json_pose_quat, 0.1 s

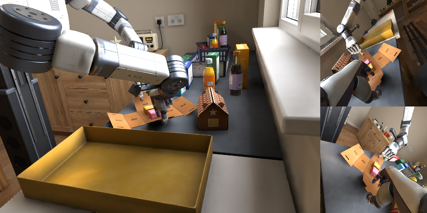R 488 -36 44, -1 18 -98, -56 82 15, 21, tips 15 22 124, 15 73 125, 7 44 75, -10 40 66, -22 40 59. L 351 165 43, 2 -16 -99, -42 90 -15, 28, tips 15 -17 124, 15 -76 125, 6 -44 74, -10 -40 66, -22 -39 59. Base. Camera 677 -716 369, -25 89 -38, 97 23 -9
{"right": {"position": [0.488, -0.036, 0.044], "rotation": [0.021, -0.290, 0.953, 0.086], "gripper": 0.021, "thumb": [0.015, 0.022, 0.124], "index": [0.015, 0.073, 0.125], "middle": [0.007, 0.044, 0.075], "ring": [-0.010, 0.040, 0.066], "little": [-0.022, 0.040, 0.059]}, "left": {"position": [0.351, 0.165, 0.043], "rotation": [0.009, 0.214, -0.973, 0.080], "gripper": 0.028, "thumb": [0.015, -0.017, 0.124], "index": [0.015, -0.076, 0.125], "middle": [0.006, -0.044, 0.074], "ring": [-0.010, -0.040, 0.066], "little": [-0.022, -0.039, 0.059]}, "base": [0.000, 0.000, 0.000]}

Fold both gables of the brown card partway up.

{"right": {"position": [0.475, -0.029, 0.060], "rotation": [0.083, -0.285, 0.950, 0.095], "gripper": 0.016, "thumb": [0.015, 0.024, 0.124], "index": [0.015, 0.069, 0.125], "little": [-0.021, 0.040, 0.059]}, "left": {"position": [0.357, 0.151, 0.060], "rotation": [0.041, 0.225, -0.970, 0.079], "little": [-0.021, -0.039, 0.059]}}
